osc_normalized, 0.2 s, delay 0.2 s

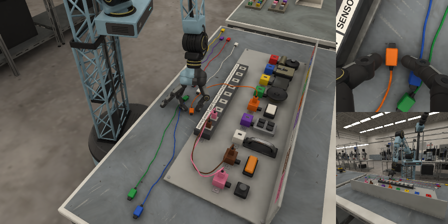R 479 -378 24, 5 -38 -92, -100 -9 -2, 30, tips 0 -28 175, 30 124 157, 0 26 177, -30 122 159. Base. Camera 528 -1200 773, -13 71 -69, 98 18 0

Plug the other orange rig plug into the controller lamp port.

[0.000, 0.000, 0.000, 0.000, 0.000, 0.000, 0.66, 0.000, 0.022, 0.000, 0.000, 0.000, 0.000, 0.000, -0.026, -0.001, 0.000, -0.001, 0.007, 0.000, 0.000, 0.000]
